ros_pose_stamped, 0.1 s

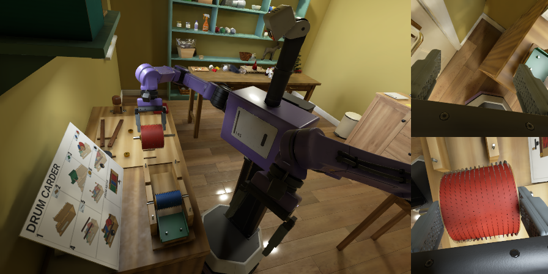R 427 -288 212, 14 35 -93, 92 -38 0, 91. L 490 269 295, 50 1 -87, 3 -100 0, 94. Base. Camera 754 355 698, -58 -57 -58, -76 64 13
right_pose: {position: {x: 0.4272, y: -0.2880, z: 0.2120}, orientation: {x: -0.817, y: -0.544, z: -0.159, w: 0.107}}
right_gripper: {position: 0.0908}
left_pose: {position: {x: 0.4898, y: 0.2690, z: 0.2950}, orientation: {x: -0.966, y: -0.015, z: -0.258, w: 0.004}}
left_gripper: {position: 0.0940}
base: {forward: 0.0000, left: 0.0000, turn_left: 0.000}

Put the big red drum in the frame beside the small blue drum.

right_pose: {position: {x: 0.4409, y: -0.2297, z: 0.2278}, orientation: {x: -0.814, y: -0.546, z: -0.162, w: 0.110}}
right_gripper: {position: 0.0816}
left_pose: {position: {x: 0.4895, y: 0.2696, z: 0.2950}, orientation: {x: -0.966, y: -0.015, z: -0.258, w: 0.002}}
